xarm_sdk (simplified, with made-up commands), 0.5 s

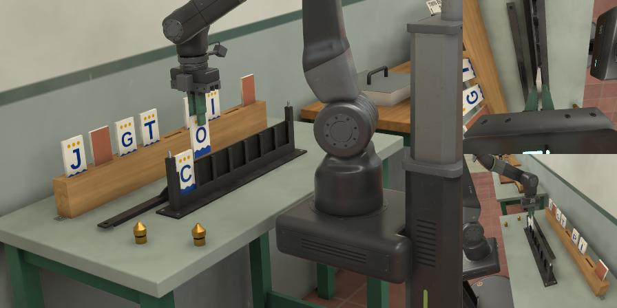R 416 60 191, 0 0 -100, -100 0 0, 7. Base. Camera -732 1320 671, 61 -73 -32, -78 -62 -7
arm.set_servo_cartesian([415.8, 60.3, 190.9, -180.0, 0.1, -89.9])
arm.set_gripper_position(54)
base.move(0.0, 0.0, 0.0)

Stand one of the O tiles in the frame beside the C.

arm.set_servo_cartesian([415.5, 60.9, 156.8, -180.0, 0.1, -89.9])
arm.set_gripper_position(47)
base.move(-0.2, 0.2, 0.0)
